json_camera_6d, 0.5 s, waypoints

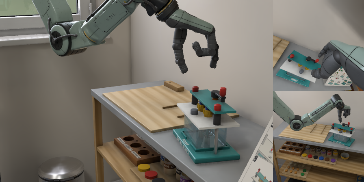R 169 -72 1053, 15 95 29, 98 -17 5, 39, tips 20 16 148, 20 96 150, 8 52 90, -14 48 80. Camera 477, -1 -96 -28
{"arm": {"position": [0.169, -0.072, 1.053], "rotation": [-0.092, -0.277, 0.956, 0.985, -0.169, 0.045], "gripper": 0.039, "thumb": [0.020, 0.016, 0.148], "index": [0.020, 0.096, 0.150], "middle": [0.008, 0.052, 0.090], "ring": [-0.014, 0.048, 0.080]}}

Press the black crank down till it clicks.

{"arm": {"position": [0.143, -0.080, 1.039], "rotation": [0.157, -0.279, 0.947, 0.956, -0.196, -0.216], "gripper": 0.039, "thumb": [0.019, 0.016, 0.148], "index": [0.020, 0.096, 0.150], "middle": [0.008, 0.052, 0.089], "ring": [-0.014, 0.048, 0.080]}}
